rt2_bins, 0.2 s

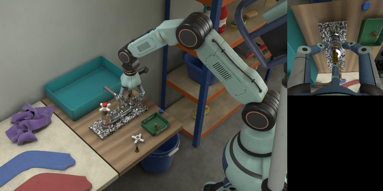R 512 -184 97, 0 0 -100, -38 92 0, 43, tips 0 -30 146, 25 15 146, -25 15 147. Base. Camera 181 983 1226, 17 -72 -68, -97 -23 0

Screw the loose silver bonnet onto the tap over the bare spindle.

0 128 128 128 127 128 133 178 128 128 128 128 128 128 128 128 128 128 128 128
